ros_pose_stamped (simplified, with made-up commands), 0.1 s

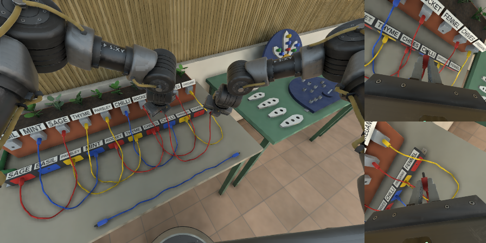R 629 -195 145, 52 5 -85, -30 -92 -23, 14. L 603 42 204, 52 9 -85, 55 -80 25, 14. Base. Camera 128 -7 649, 66 -6 -75, -10 -100 0
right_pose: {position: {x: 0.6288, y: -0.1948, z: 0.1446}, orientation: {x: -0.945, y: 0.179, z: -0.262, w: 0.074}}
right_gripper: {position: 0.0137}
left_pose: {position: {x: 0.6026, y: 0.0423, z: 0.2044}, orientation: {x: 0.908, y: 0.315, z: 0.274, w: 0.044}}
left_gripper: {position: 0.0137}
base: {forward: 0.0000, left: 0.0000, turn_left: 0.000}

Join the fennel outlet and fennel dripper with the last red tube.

right_pose: {position: {x: 0.6386, y: -0.1873, z: 0.1186}, orientation: {x: -0.955, y: 0.096, z: -0.254, w: 0.115}}
right_gripper: {position: 0.0003}
left_pose: {position: {x: 0.6305, y: 0.0250, z: 0.1852}, orientation: {x: 0.916, y: 0.283, z: 0.275, w: 0.070}}
left_gripper: {position: 0.0003}
base: {forward: -0.0001, left: 0.0000, turn_left: 0.000}
